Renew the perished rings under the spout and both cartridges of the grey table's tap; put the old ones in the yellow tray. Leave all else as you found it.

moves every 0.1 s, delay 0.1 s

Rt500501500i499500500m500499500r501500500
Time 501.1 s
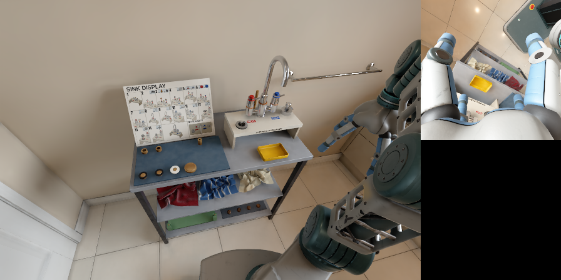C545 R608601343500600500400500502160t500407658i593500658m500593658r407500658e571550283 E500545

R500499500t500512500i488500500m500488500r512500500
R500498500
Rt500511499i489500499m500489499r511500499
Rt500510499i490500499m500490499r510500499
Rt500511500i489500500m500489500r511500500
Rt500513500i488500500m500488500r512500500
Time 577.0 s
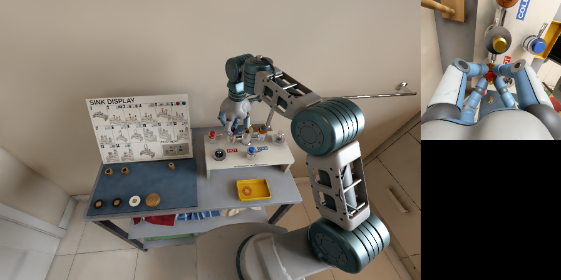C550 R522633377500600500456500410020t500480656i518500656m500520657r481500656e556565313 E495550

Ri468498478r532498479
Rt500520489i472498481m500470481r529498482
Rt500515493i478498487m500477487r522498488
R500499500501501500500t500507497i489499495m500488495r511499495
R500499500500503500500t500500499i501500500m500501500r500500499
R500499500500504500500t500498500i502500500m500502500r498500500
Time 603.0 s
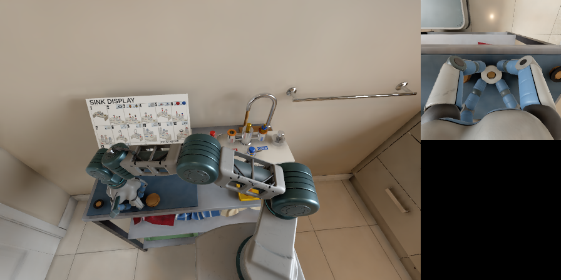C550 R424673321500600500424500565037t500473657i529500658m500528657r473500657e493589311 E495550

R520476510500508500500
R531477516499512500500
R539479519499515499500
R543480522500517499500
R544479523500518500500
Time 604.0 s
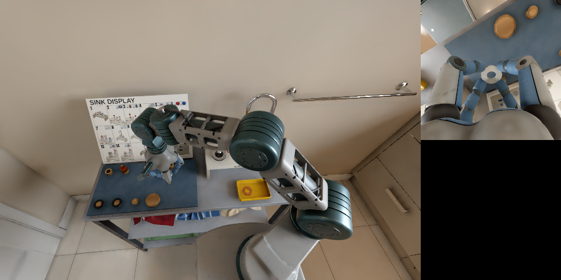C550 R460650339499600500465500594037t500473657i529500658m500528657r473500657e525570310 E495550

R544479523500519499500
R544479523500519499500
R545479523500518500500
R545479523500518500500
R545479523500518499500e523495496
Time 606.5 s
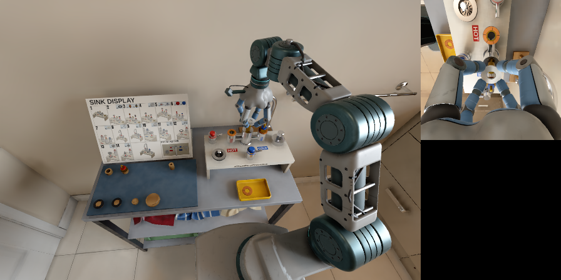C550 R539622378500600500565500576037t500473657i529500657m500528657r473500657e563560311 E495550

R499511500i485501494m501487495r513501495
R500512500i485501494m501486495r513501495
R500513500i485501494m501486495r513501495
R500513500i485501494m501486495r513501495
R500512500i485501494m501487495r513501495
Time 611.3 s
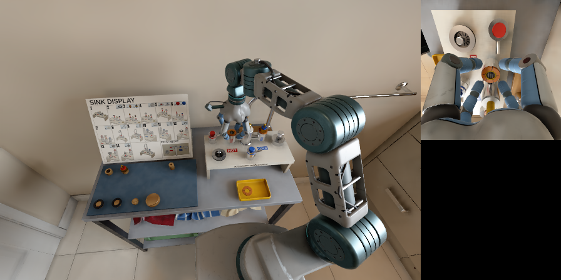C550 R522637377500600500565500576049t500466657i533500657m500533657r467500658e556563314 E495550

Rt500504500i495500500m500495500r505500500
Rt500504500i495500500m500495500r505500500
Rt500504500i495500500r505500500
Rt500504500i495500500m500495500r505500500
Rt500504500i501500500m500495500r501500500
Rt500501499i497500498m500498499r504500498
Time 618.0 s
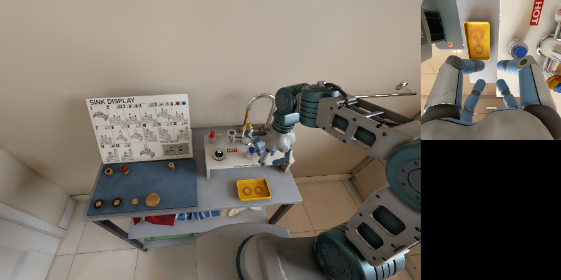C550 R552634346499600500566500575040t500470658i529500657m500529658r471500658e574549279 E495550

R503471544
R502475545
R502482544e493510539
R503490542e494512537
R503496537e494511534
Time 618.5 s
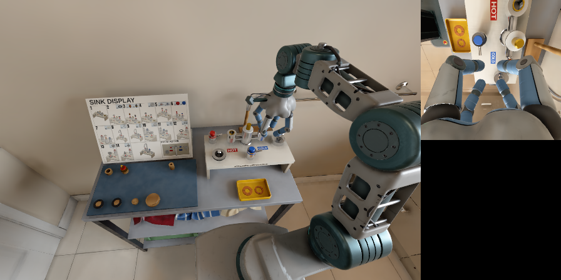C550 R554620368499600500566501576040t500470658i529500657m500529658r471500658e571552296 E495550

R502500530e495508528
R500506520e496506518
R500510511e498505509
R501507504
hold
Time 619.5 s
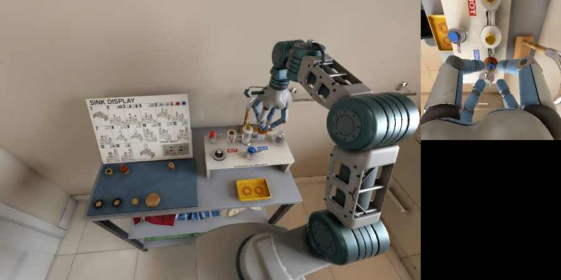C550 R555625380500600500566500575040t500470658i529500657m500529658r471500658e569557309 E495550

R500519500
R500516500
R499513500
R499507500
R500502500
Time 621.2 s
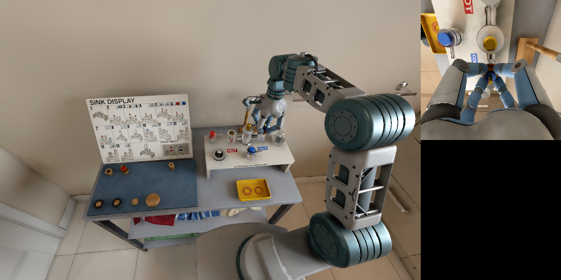C550 R555634380500600500566500575021t500479658i520500658m500519658r480500658e569558310 E495550

R500500500500478500500
R500500500500459500500m500473484
R500500500500449500500t500519489i474500484m500472482r528500483
R500500500500447500500t500522488i471500482m500468480r531500481
R500499500500447500500t500524486i468500478m500465476r534500477e500503501
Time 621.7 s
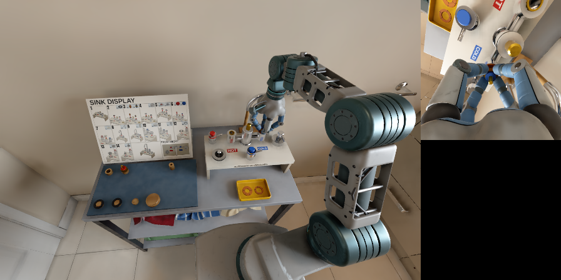C550 R555634380500600500512500599019t500481657i519500657m500518658r481500657e569558310 E495550

R500499500500447500500i467500477m500464475r536500476
R500499500500447500500
R500499500500447500500t500524486
R500499500500447500500
R500499500500447500500
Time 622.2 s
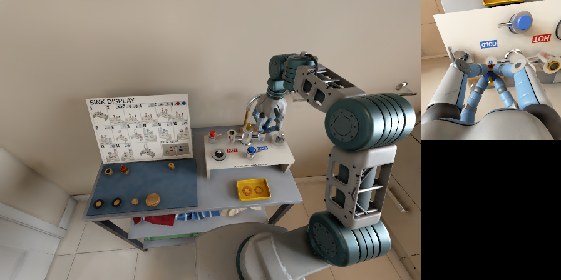C550 R555633380500600500425500566018t500481657i519500657m500518658r481500657e569558310 E495550

R500499501500447500500e500502501
R501499501500447500500
R501499500500448500500
R501499501500448500500
R501499501500447500500
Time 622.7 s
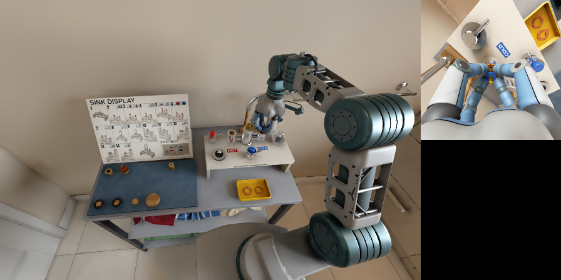C550 R555634380500600499401500485018t500481657i519500657m500518658r481500657e569558310 E495550

R500499501501447500500e500503499
R500499501501447500500
R500499501500451500500
R500499501500469500500
R500499501501488500500
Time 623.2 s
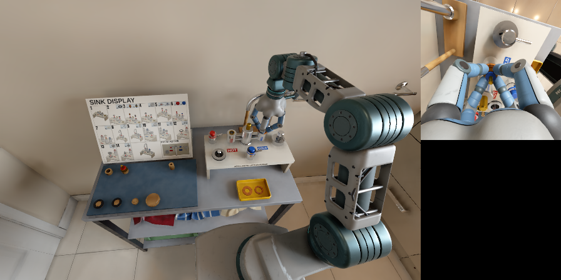C550 R555633380500600499460499408018t500481657i519500657m500518658r481500657e569558310 E495550

hold
hold
R500500501500502500500t500518490i474500484m500471482r528500483
R500500501500503500500t500506497i491500495m500490495r510500495
R500499501500504500500t500499500i501500500m500501500r499500500
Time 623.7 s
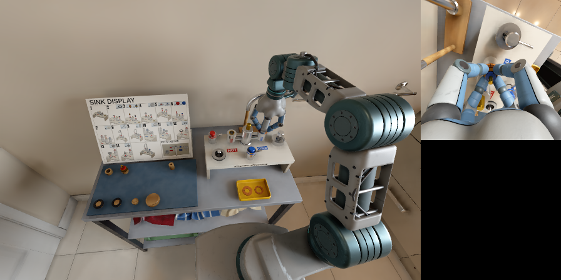C550 R555633380500600500464500407019t500481657i519500657m500518658r481500657e569558310 E495550

R500500501500505500500t500497500i503500500m500503500r497500500
R500500501500506500500t500495500i505500500m500505500r495500500
R500500501500510500500t500494500i506500500m500506499r494500500
R500500500500527500500t500496500m500506499r496500500
R500500500500545500500i502500500m500503499
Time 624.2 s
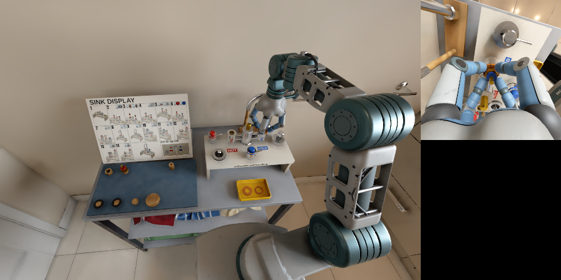C550 R555633380500600500451500413032t500474657i525500657m500525658r475500658e569558310 E495550

R500500500500553500500
R500500500500555500500m500499500e500502501
R500500500500555500500
R500500499500555500500
R500500500499555500500
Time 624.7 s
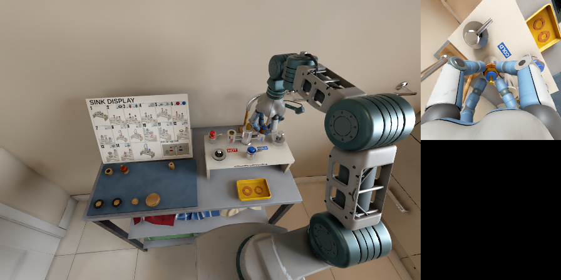C550 R555633380500600500400500492033t500474657i526500657m500526657r474500658e569558310 E495550

R500500500499555500500
R500500500500555500500e501503499
R500500500500555500500
R500500500500554500500
R500500501500554500500
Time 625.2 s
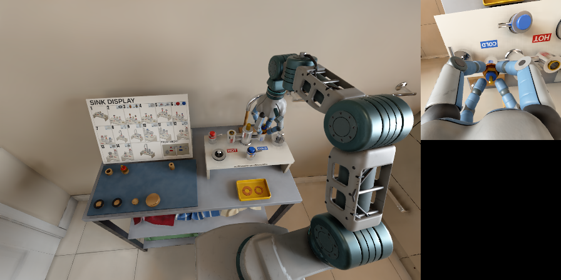C550 R555633380500600500440500580033t500474657i526500657m500526657r474500658e569559310 E495550

R500500500500555500500
R501500499500555500500
R500500500500555500500
R499500501500555500500e501503498
R500500500501555500500
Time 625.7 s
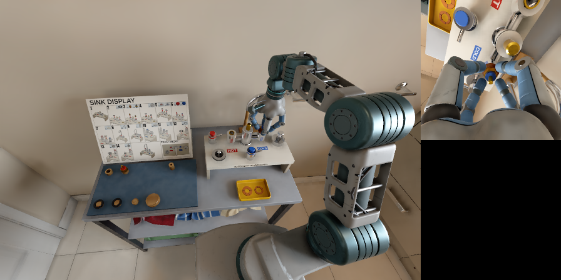C550 R555634380500600500535500594033t500474657i526500657m500526657r474500658e569558310 E495550

R501500499500555500500
R500499500500554501500
R500500500500554500500
R500500500500555500500
R499500500500555500500e500502501
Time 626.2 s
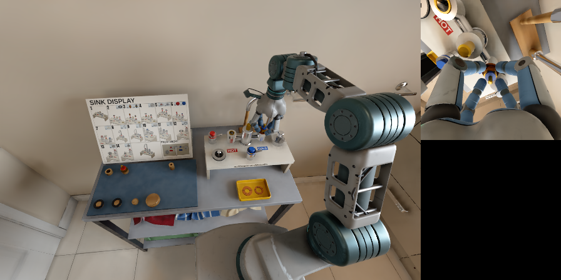C550 R555633380500600500598500521033t500474657i526500657m500526657r474500658e569558310 E495550

R500500500500555500500
R500500500500555500500
R500500500500555500500
R500500500500552500500t500504500i496500500m500495500r506500499
R500500500501535500500r506500499
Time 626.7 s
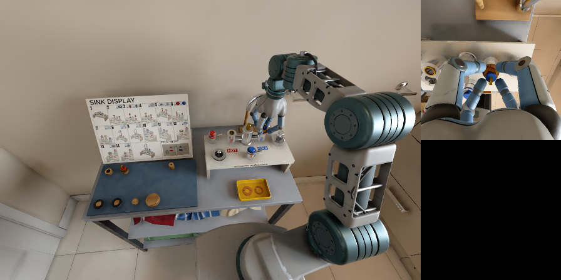C550 R555633380500600500577500436033t500474657i526500657m500526657r474500658e569557310 E495550

R500500500500517500500t500505500r505500500
R500500500500507499500t500505500i496500500m500495500r504500500
R500500500500504500500i496500500m500501500r499500500
R500500500500504500500t500499500e501504499
R500500500500503500500
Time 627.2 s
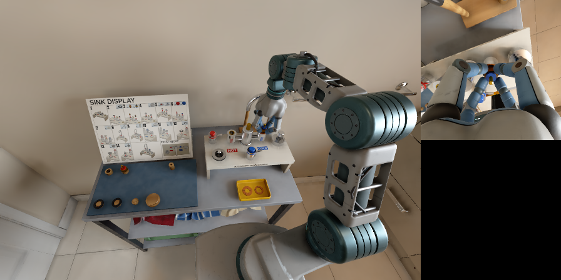C550 R555633380500600500548500412025t500479658i520500657m500523658r478500658e569557310 E495550

R500500500500502500500t500510495i488500494m500484493r515500494
R500500500500497500500t500518491i478500487m500473486r526500487
R500500500500479500500t500516492i479500488m500476488r523500488
R500499500500459500500t500517491i476500486m500473485r525500486
R500499500500449500500t500518491i475500485m500472484r526500485
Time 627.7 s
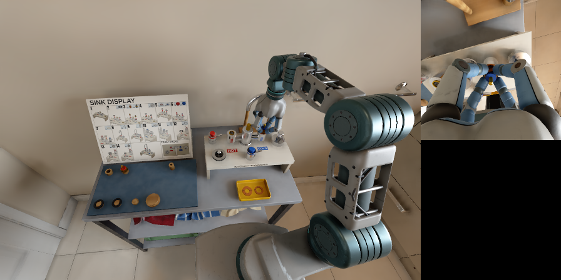C550 R555634380500600500563500423021t500480657i518500656m500520657r481500657e569558310 E495550

R500499500500447500500t500520489i472500482m500469481r530500481
R500499500500447500500t500523487i469500479m500466478r533500478
R500499500500447500500i468500478m500465477r534500477e500502500
R501499500500447500500
R501499500500447500500t500523487
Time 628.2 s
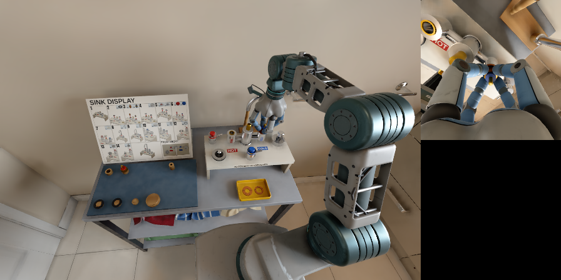C550 R555633380500600500600500508020t500481657i518500656m500520657r481500657e569558310 E495550

R501499500500447500500
R501499500500447500500
R501499500500447500500e501503499
R501499501500447500500
R501499501500447501500
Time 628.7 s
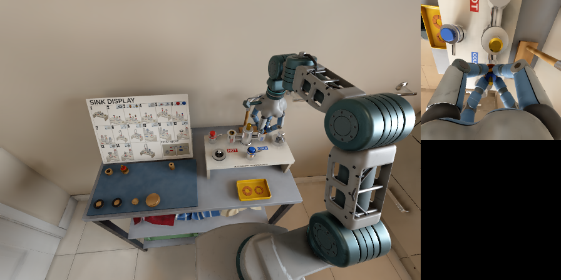C550 R555633380500600500549500587020t500481657i518500656m500520657r481500657e569558310 E495550

R501499501500447500500
R501499501500447500500
R501499501500447500500
R501499501500447500500
R501499501500447500500e500502501
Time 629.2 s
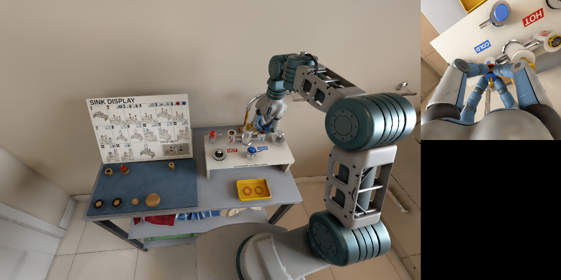C550 R555633379500600500465500594020t500481657i518500656m500520657r481500657e569558310 E495550

R501499502500447500500
R500499502500447500500
R500499502500447500500
R500499501500447500500
R500499501501447500500e500502500
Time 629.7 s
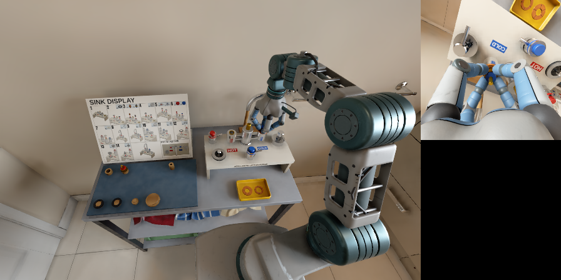C550 R555633379500600499401500514020t500481656i518500656m500520657r481500657e569558310 E495550

R500499501501447500500
R500499501500447500500
R500499501500447500500
R499499501500447500500
R499499501500450500500e500504500
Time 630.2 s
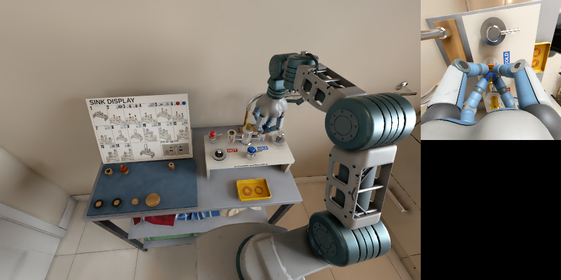C550 R555633380500600500432500426020t500481656i518500656m500520657r481500657e569558310 E495550

R499499501500468500500
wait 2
Rm501465477r534500477
Rt500518491i475500485m501472484r527500484
R499499500500501500500t500506498i491500496m500490496r510500496
R499499500500503500500t500499500i501500500m500501500r499500500
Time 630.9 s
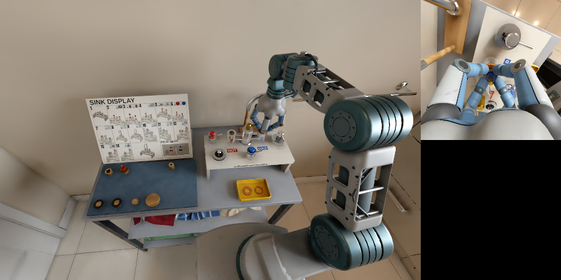C550 R555633380500600499464499407020t500481656i518500656m500520657r481500657e569559310 E495550

R499499500500504500500t500497500i503500500m500503500r497500500
R499500500500504500500t500496499i504500499m500504499r496500499
R500500500500505500500i502500499m500502499
R500500500500510500500t500499500r498500500
R500500500500527500500t500499500i502500500
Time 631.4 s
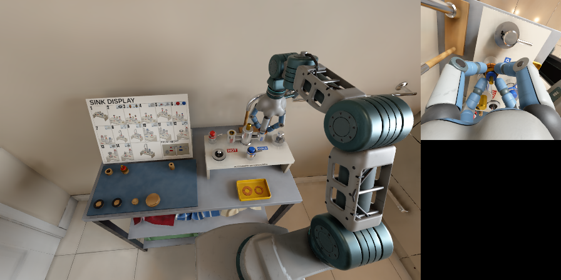C550 R555633380500600500458500409029t500476656i522500656m500524657r477500656e569559310 E495550

R500500500500544499500t500499501i503500501m500501501r498500501
R500500500500553499500
R500500500500555500500t500499501i502500501
R501500500500555500500t500499500m500501500
R501500500500555500500r499500500e501502499
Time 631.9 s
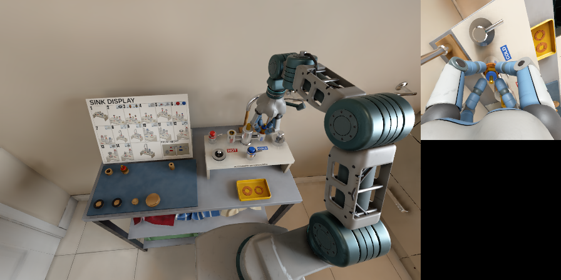C550 R555633380500600500407500462032t500475657i525500657m500525658r475500657e569558310 E495550

R500500500500555500500i501500500
R500500499500555500500
R500500500500554500500
R500500500500554500500
R500500500500555501500
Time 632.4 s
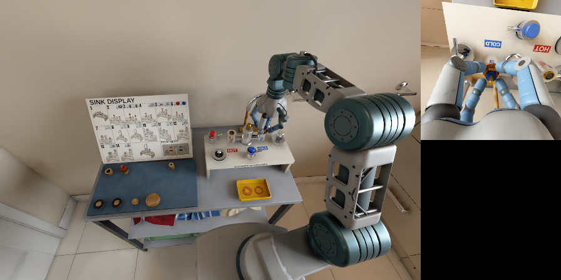C550 R555633380500600500419500558033t500474657i526500657m500526657r474500657e569558310 E495550

R500500500500555501500e502503500
R500500500500555500500
R500500500500555500500
R500500501500555500500
R500500500500555500500
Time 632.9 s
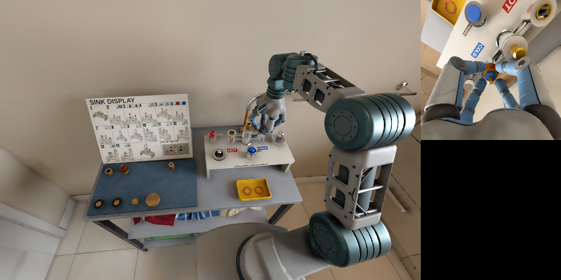C550 R555633380500600500516500599033t500474657i526500657m500526657r474500657e569558310 E495550

R500500500500555500500
R500499500500555500500e501502499
R500500500500554500500
R500500499501554500500
R500500500501555500500
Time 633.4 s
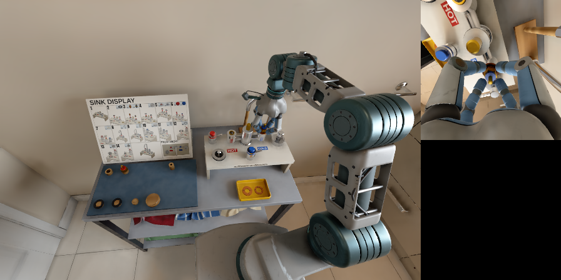C550 R555633380500600500587500549033t500474657i526500657m500526657r474500657e569558310 E495550

R500500500500555500500
R500500500500555500500
R500500500500555500500e501503499
R500499500500555500500
R500499500500551500500t500504500i496500500m500495500r504500500
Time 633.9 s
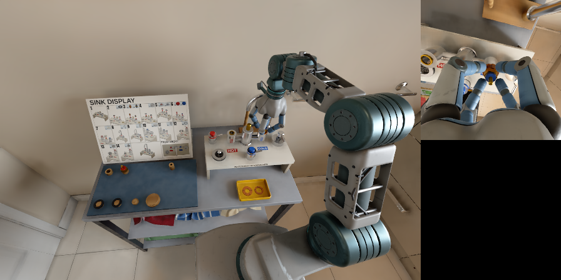C550 R555633380500600500583500444033t500474657i526500657m500526657r474500657e569558310 E495550

R500500501500535500500
R500501500500518500500t500504500i496500500m500495500r504500500
R500500499500507500500t500504500i496500500m500499500r504500500
R499500500500504500500t500502500i496500500m500501500r504500500
R499500500500503500500t500499500i496500500r505500500
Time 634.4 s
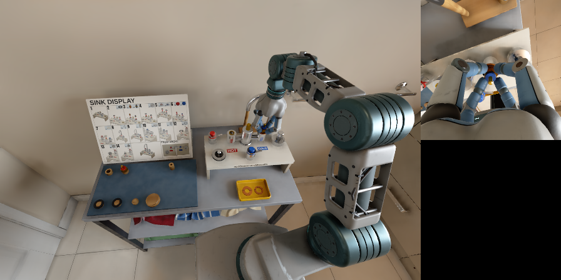C550 R555633380500600500550500413025t500478657i522500657m500522658r478500657e569558310 E495550

R500500500500503500500i496500500r499500500
Rt500506497i493500496m500491496r508500496
R500500500500497500500t500516493i480500489m500477489r521500488
R500500500500479500500t500522488i470500480m500468480r532500480
R500500500500459500500t500516492i476500486m500474486r526500485
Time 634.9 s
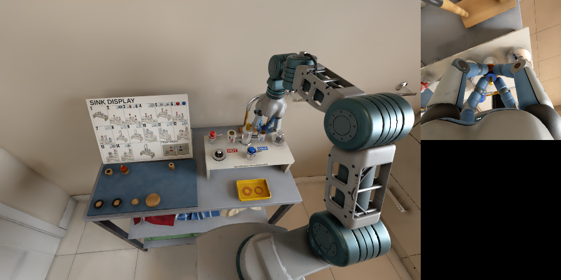C550 R555633380500600500551500414022t500480656i518500657m500521657r480500657e569558310 E495550

R500499500500449500500t500517491i475500484m500473484r527500484
R500499500500447500500t500519490i472500482m500470482r530500481e501503497
R500499500500447500500t500521488i469500479m500467479r533500478
R500499500500447501500t500522487i468500478m500466477r535500476
R501499500500447501500
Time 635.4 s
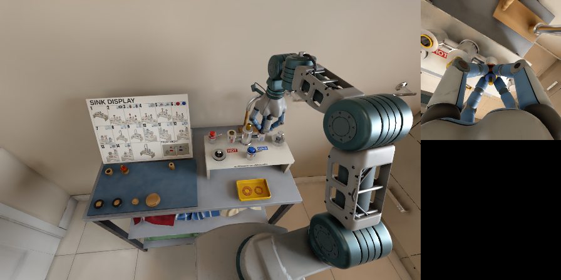C550 R555633380500600500599500489021t500481656i517500656m500521657r481500657e569559310 E495550

R501499500500447500500
R501499500500447500500
R501499500500447500500
R501499500500447500500
R501499500500447500500e501503498
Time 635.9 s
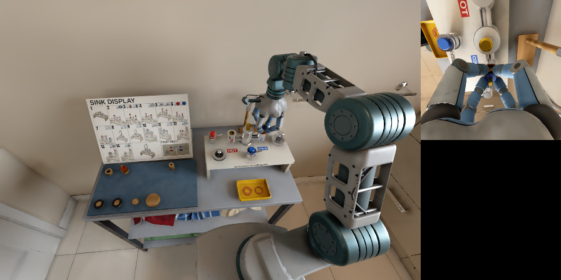C550 R555633380500600500572500569021t500481656i517500656m500520657r481500657e569558310 E495550

R501499501500447500500
R501499501500447500500
R501499501500447500500
R501499501500447500500
R501499501500447500500
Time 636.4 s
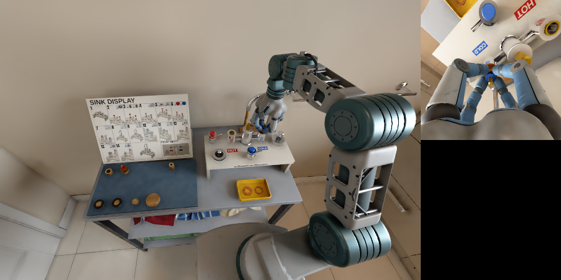C550 R555633379500600500474500596021t500481656i517500656m500520657r481500657e569558310 E495550

R501499502500448500500e501504500
R501499502500448500500
R500499502500447500500
R500499502500447500500
R500499502500447500500
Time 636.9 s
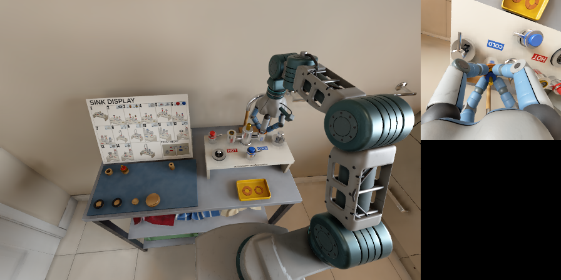C550 R555633379500600499406500533021t500481656i517500656m500520657r481500657e569558310 E495550

R500499502500447500500
R500499501500447500500
R500499501501447500500e500503499
R499499501501447500500
R499499501500447500500
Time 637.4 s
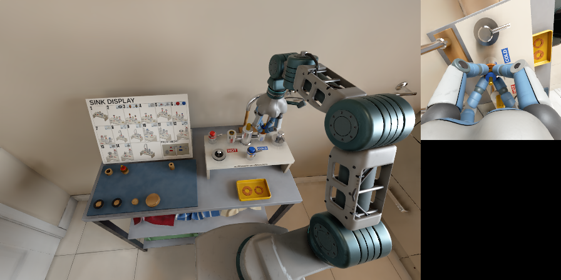C550 R555633380500600500419500441021t500481656i517500656m500521657r481500657e569558310 E495550

R499499501500450500500
R499499501500468500500
hold
R499499500500498500500
hold
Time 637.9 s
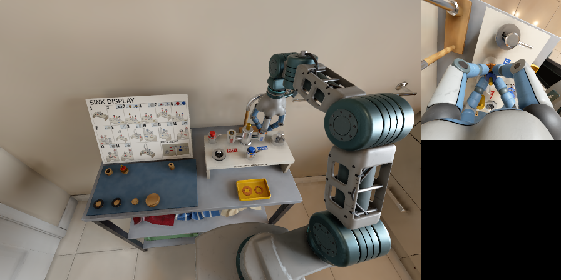C550 R555633380500600499464499407021t500481656i517500656m500521657r481500657e569558310 E495550

hold
R499499500500502500500t500517491i475500485m500473484r527500483
R499499500500503500500t500506498i491500496m500490496r510500496
R499499500500504500500t500499500i501500500m500501500r499500500
R499499500500504500500t500497500i503500500m500503500r497500500
R499500500500505500500t500497499i503500499m500503499r497500499
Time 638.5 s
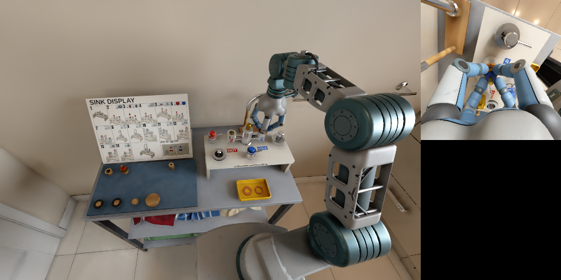C550 R555632380500600500461500408023t500480657i519500657m500522657r480500657e569558310 E495550

R500500500500509500500
R500500500500526500500
R500500500500544500500m500499500r499500500
R500500500500553500500m500499500e501503499
R500500500500555500500i499500500
